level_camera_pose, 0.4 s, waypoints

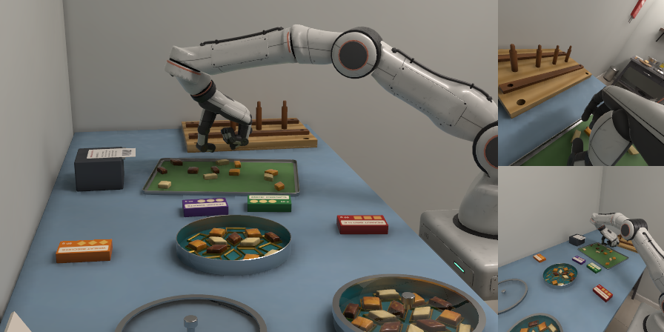R -69 486 1697, -10 98 16, 87 0 49, 25, tips 24 34 155, 24 99 157, 9 62 105, -14 57 94, -30 55 84. Base. Camera 526, 0 30 96, 100 0 0
R483622674490598516587500549025t500500500i500500500m500500500r500500500l500500500 B500500500

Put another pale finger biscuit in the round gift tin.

R482626675490598519589500546025i500499500m499500500l501500500
